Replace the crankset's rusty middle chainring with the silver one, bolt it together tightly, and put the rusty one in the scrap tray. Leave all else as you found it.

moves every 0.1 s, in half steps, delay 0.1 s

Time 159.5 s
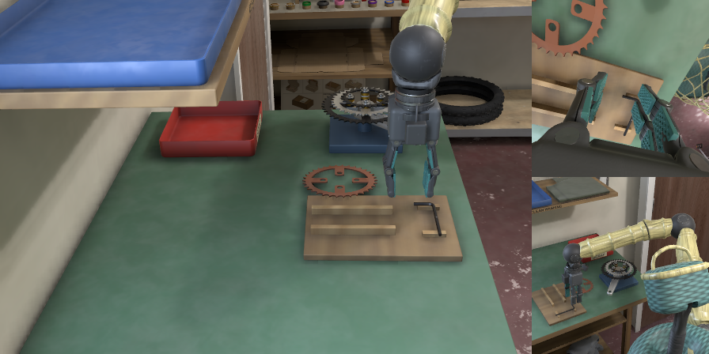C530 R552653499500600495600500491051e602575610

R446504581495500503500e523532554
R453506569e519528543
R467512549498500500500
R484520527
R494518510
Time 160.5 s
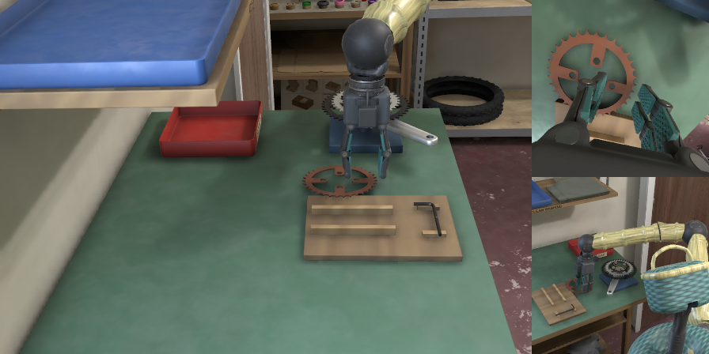C530 R537658521499600490600500491051e608584624

R500512498
R500522500
R500524500
R502518500
R501510498
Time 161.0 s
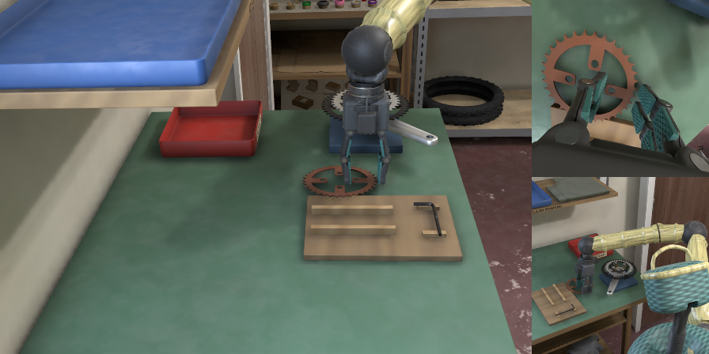C530 R537661521499600490600500491051e607585624

hold
hold
hold
R502500500500500500489
hold
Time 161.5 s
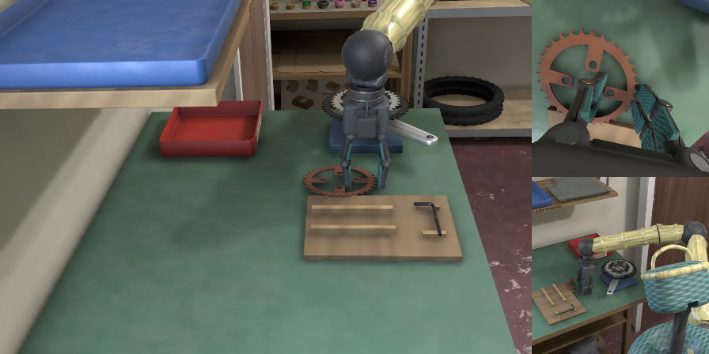C530 R537663521499600490600500491050e607585624

R500498500
hold
R500496498
R501492498
R501488498
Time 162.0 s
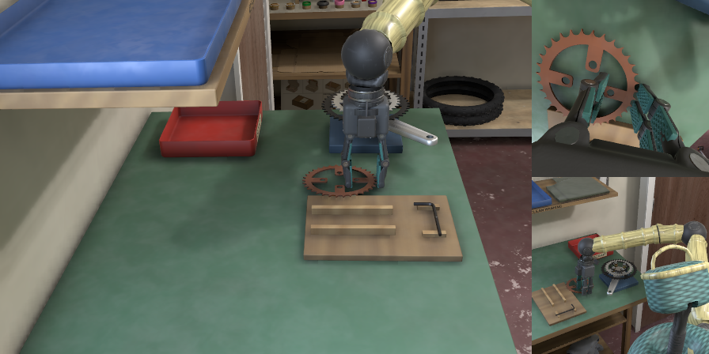C530 R537663521499600490600500491046e607585624

R500486500
R500488500
hold
hold
hold
R487480505e500502502
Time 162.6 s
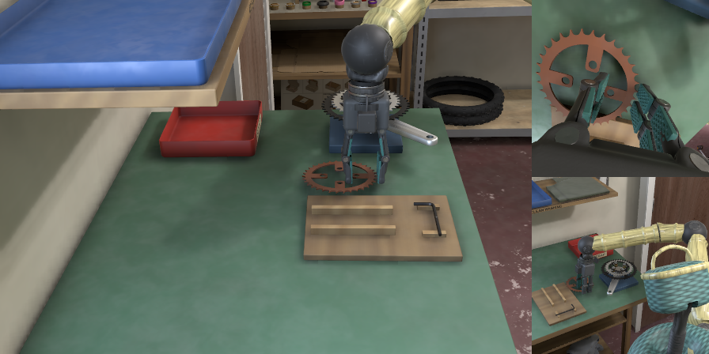C530 R537660521499600490600500491046e607584624

R470466513
R439466527502500500500
R411472542504500499500
R394476557504500499500e477506475
R392480565504500499500e475512475
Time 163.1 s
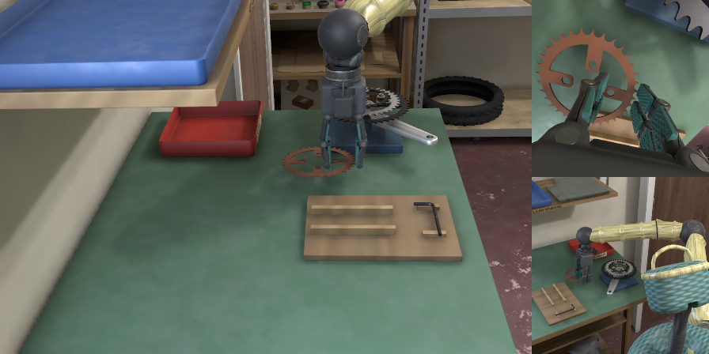C530 R525654527500600491600499491046e605584621

R394484573504500501500e473512474
R397488576504500501500e475512473
R402494581504500501500e472516470
R408496586506500501500e472520470
R412498595
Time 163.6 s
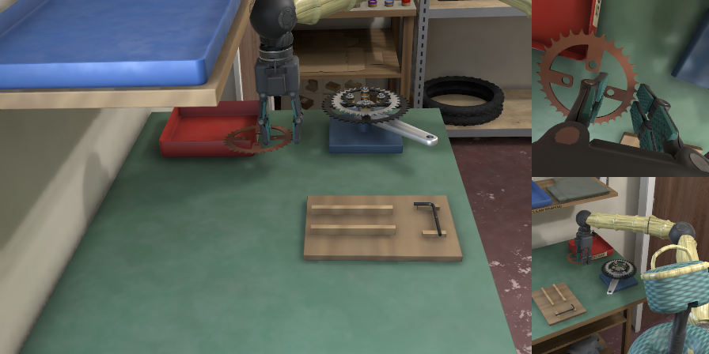C530 R496650547502600494600497491046e598588613

R417500598504500501500
R427500596506500501500
R437500587
R455500569e480522476
R474502545
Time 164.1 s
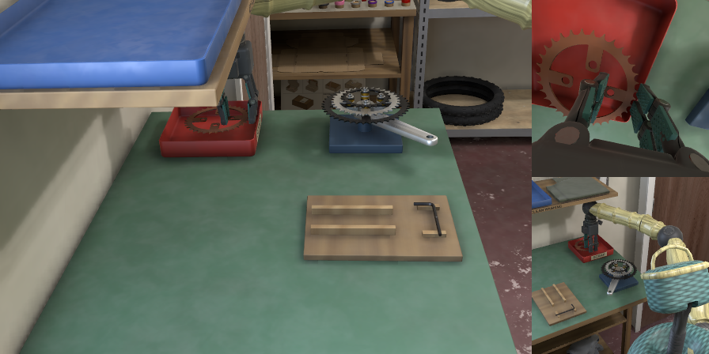C530 R475650572503600497600497491046e590593603

R487502522504500501500
R497498505
hold
hold
R500512500
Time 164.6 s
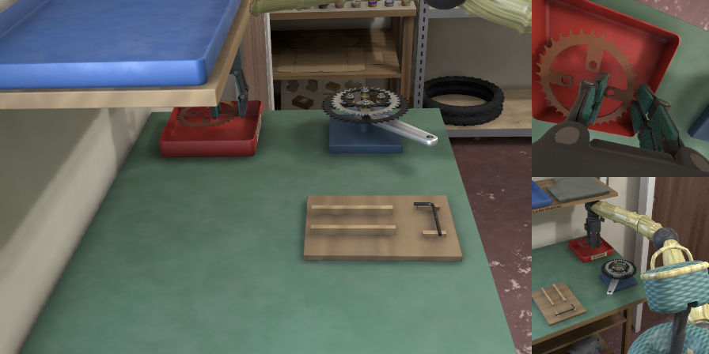C530 R471650578503600499600497491046e588595601

R499524496
R499536496
R500540498
R500534498499500502500
R500522498
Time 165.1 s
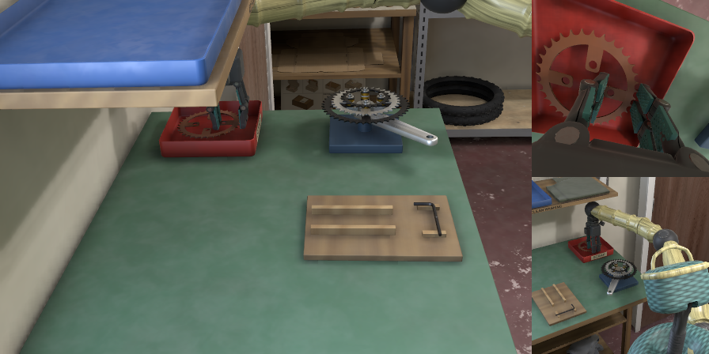C530 R471658578503600499600497491046e588598601

R501510498
hold
hold
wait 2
R500498500
R500502500
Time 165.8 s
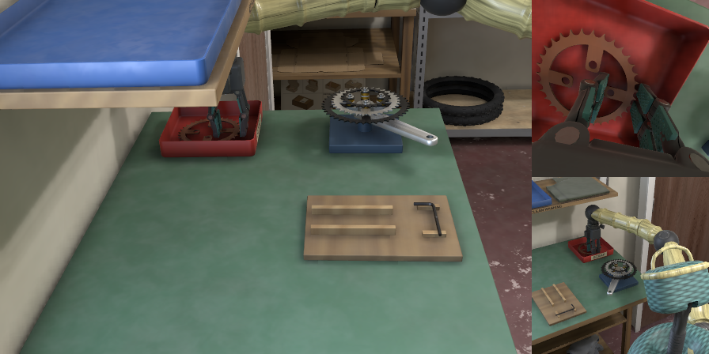C530 R470661578502600498600498491046e588599602

R501508498
R501510498
R500508500
R500498500
hold
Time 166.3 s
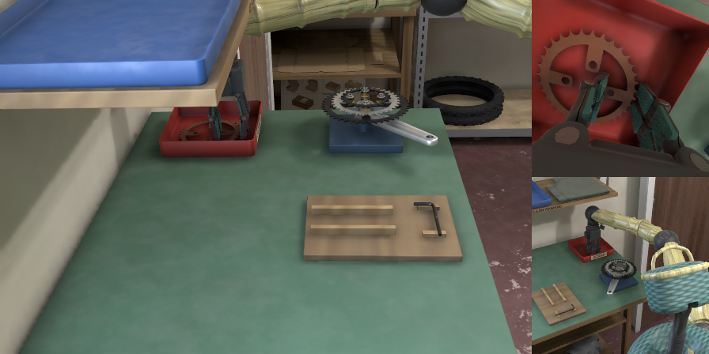C530 R471663578501600499600498491046e588599603

hold
R501498498
hold
hold
R500498500500500500510
R500498500500500500504
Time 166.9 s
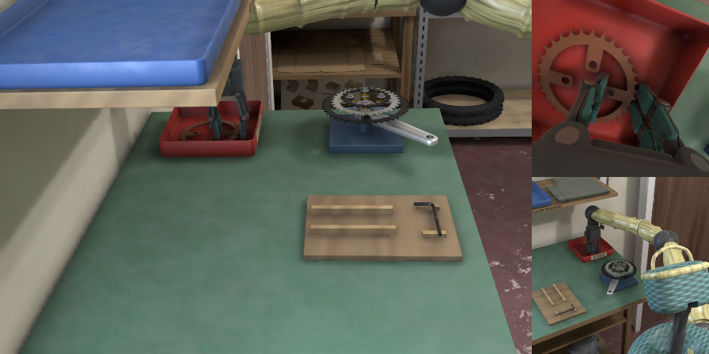C530 R470663578502600498600498491046e588599602

R502494500
R502484500
R500464500
R501436498
R501434496
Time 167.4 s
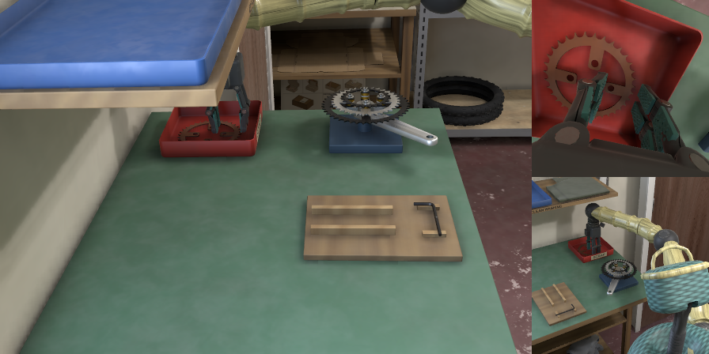C530 R470657578502600498600498491050e588598602

R501462498
hold
hold
hold
R512496481500500500540
